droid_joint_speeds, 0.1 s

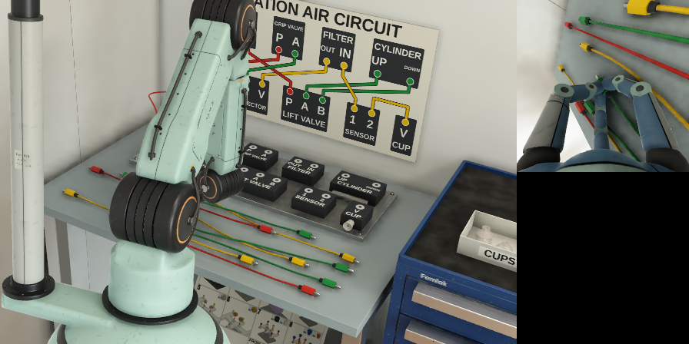R joints 2 34 142 112 57 -4, 338 178 13, 30 76 -57, -22 -53 -82, 3, tips 0 -7 142, 11 1 143, -11 1 143. Torso joints 261. Base. Camera -994 -445 934, 84 24 -49, 30 -95 6

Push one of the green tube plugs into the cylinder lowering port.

[0.04, -0.32, 0.07, -0.20, -0.08, 0.29, 0.94, 0.000, 0.000, 0.000, 0.000, 0.000, 0.000, 0.000, 0.000, 0.000, 0.000, 0.000, 0.000, 0.00]
